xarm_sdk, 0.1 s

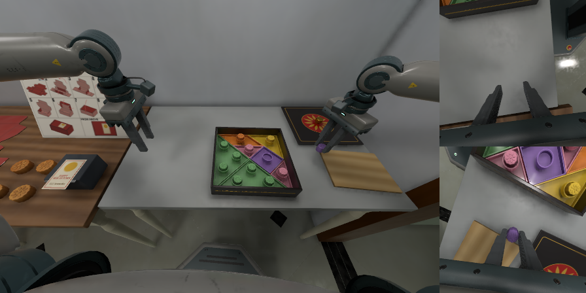R 521 -354 878, 0 -1 -100, 94 35 0, 27. L 451 275 931, 0 0 -100, -100 -3 0, 49. Base. Camera 132 5 1289, 66 5 -75, 7 -100 0
right.set_servo_cartesian([520.5, -354.3, 877.9, -179.9, 0.6, 110.7])
right.set_gripper_position(179)
left.set_servo_cartesian([450.7, 274.7, 931.0, 179.9, 0.1, -88.1])
left.set_gripper_position(326)
base.move(0.0, 0.0, 0.0)

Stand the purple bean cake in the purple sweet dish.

right.set_servo_cartesian([513.3, -278.8, 877.0, -180.0, 0.0, 110.8])
right.set_gripper_position(176)
left.set_servo_cartesian([450.6, 275.0, 930.9, 179.9, 0.0, -88.1])
base.move(0.0, 0.1, 0.0)
